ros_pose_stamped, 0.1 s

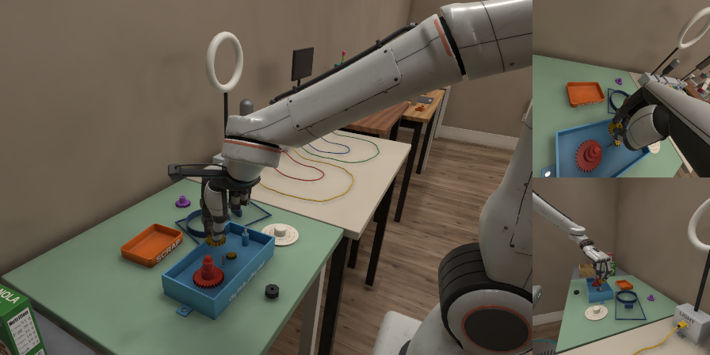R 544 -35 99, 9 1 -100, 71 -71 6, 6, tips 21 53 176, 33 79 178, 9 81 177, -15 61 79, -31 59 73. Camera 167 475 527, 41 -80 -43, -88 -47 4
pose: {position: {x: 0.5439, y: -0.0346, z: 0.0993}, orientation: {x: 0.923, y: 0.383, z: 0.041, w: 0.013}}
gripper: {position: 0.0057}
thumb: {thumb_x: 0.0213, thumb_y: 0.0531, thumb_z: 0.1757}
index: {index_x: 0.0333, index_y: 0.0793, index_z: 0.1776}
middle: {middle_x: 0.0087, middle_y: 0.0809, middle_z: 0.1773}
ring: {ring_x: -0.0148, ring_y: 0.0610, ring_z: 0.0794}
little: {little_x: -0.0314, little_y: 0.0595, little_z: 0.0725}

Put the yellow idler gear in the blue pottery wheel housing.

pose: {position: {x: 0.5188, y: -0.0226, z: 0.0940}, orientation: {x: 0.920, y: 0.391, z: 0.034, w: 0.007}}
gripper: {position: 0.0000}
thumb: {thumb_x: 0.0232, thumb_y: 0.0697, thumb_z: 0.1700}
index: {index_x: 0.0313, index_y: 0.0705, index_z: 0.1744}
middle: {middle_x: 0.0083, middle_y: 0.0718, middle_z: 0.1733}
ring: {ring_x: -0.0151, ring_y: 0.0615, ring_z: 0.0790}
little: {little_x: -0.0308, little_y: 0.0594, little_z: 0.0726}
